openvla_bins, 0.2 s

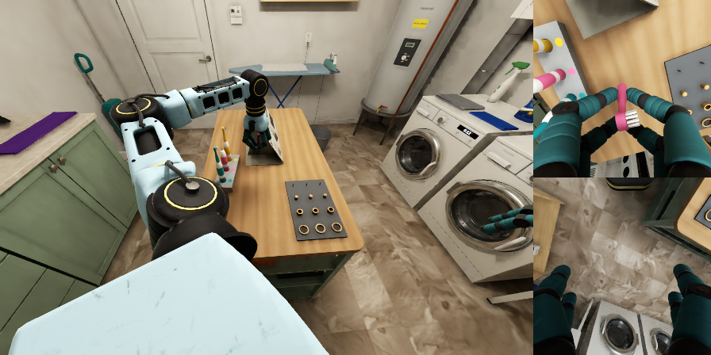R 476 129 305, 0 70 71, -52 -61 60, 112, tips 19 -66 131, 19 66 131, -19 66 131, -19 -66 131. L -36 -118 675, 1 70 72, 96 20 -21, 6, tips 19 11 129, 19 -11 130, -19 -5 128, -19 6 128. Base. Head 59 45. Camera 595, 0 -70 -71

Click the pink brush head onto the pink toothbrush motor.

128 128 128 128 128 128 255 128 128 128 128 128 128 128 128 128 128 128 128 92 115 125 129 131 130 0 128 128 128 128 128 128 128 128 128 128 128 128 128 128 128 128 128
